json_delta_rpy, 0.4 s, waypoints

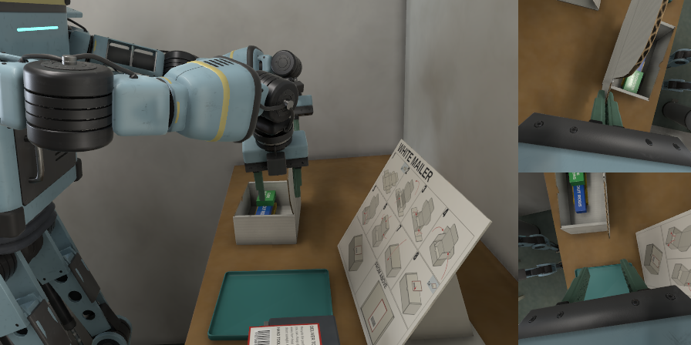R 547 -127 177, 2 34 -94, 100 -1 2, 56. L 604 216 169, 2 -35 -94, -100 3 -3, 2. Base. Camera 533 -913 497, -3 94 -33, 100 0 -9

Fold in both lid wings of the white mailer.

{"right": {"position": {"x": 19.5, "y": 0.1, "z": 9.4}, "rotation": {"roll": 14.2, "pitch": -1.1, "yaw": -0.6}}, "left": {"position": {"x": -6.9, "y": -13.3, "z": -0.2}, "rotation": {"roll": 0.5, "pitch": 0.2, "yaw": 2.5}, "grip": 0.03}, "base": {"forward": 0.0, "left": -0.1, "turn_left": 0.0}}
